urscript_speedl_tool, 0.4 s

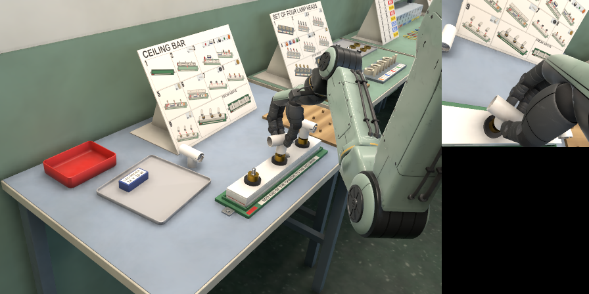R 196 507 939, 1 100 0, -45 0 89, 22, tips 21 36 148, 31 77 150, 8 76 150, -14 50 68. Base. Camera 624, 4 50 86, 100 -7 0

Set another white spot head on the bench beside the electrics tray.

speedl(in_tool([0.001, -0.001, -0.005, 0.00, 0.02, 0.89]), a=5)
rq_move(239)
set_thumb([0.000, 0.000, 0.000])
set_index([0.000, 0.000, 0.000])
set_middle([0.000, 0.000, 0.000])
set_ring([0.000, 0.000, 0.000])
set_base([0.000, 0.000, 0.000])
